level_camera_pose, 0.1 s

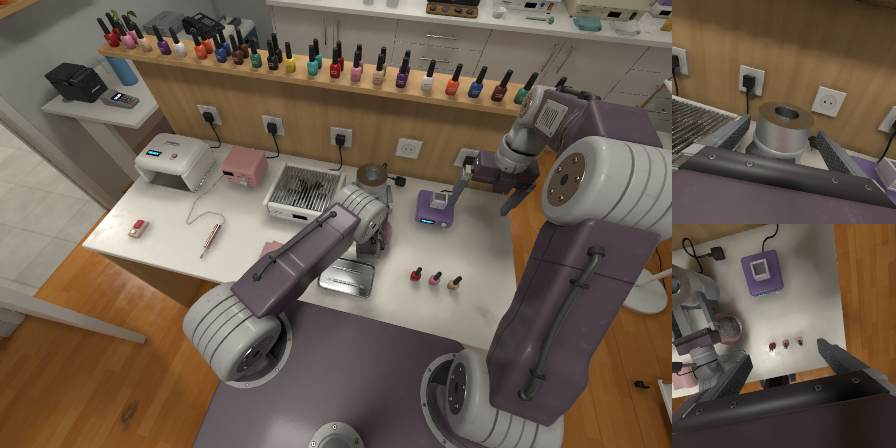R 346 543 404, 0 100 0, 97 0 -25, 110. L 118 734 617, 11 19 97, 99 0 -11, 110. Camera 875, 0 84 54, 100 0 0
R587636351500600500597500475110 L530684404511519597599500489110

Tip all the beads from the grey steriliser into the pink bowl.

L529677396510518598599499490110
